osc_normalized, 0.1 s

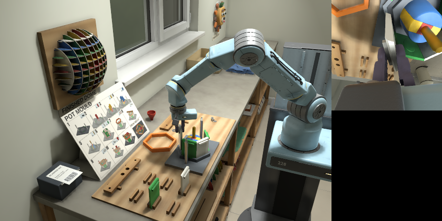R 247 -477 149, 0 0 -100, -49 87 0, 14. Base. Camera 1232 -65 784, -80 -38 -45, -42 91 -2

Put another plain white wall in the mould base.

[0.000, -0.001, -0.021, 0.000, 0.000, 0.000, 1.00, 0.000, 0.000, 0.000]
